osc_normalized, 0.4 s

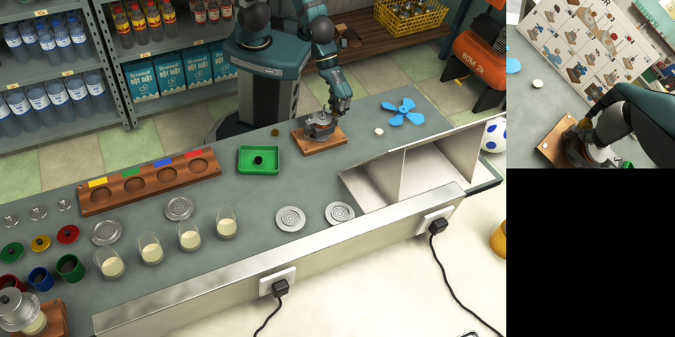R 359 407 913, 0 0 -100, 61 79 0, 9, tips 12 30 125, 16 64 126, 7 44 72. Base. Camera 1287 560 1784, -56 -26 -79, -42 91 0

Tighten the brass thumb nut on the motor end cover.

[0.000, 0.000, 0.000, 0.000, 0.000, 0.000, 0.66, -0.010, -0.080, 0.012, -0.014, 0.077, 0.011, 0.000, 0.000, 0.000, 0.000, 0.000, 0.000]
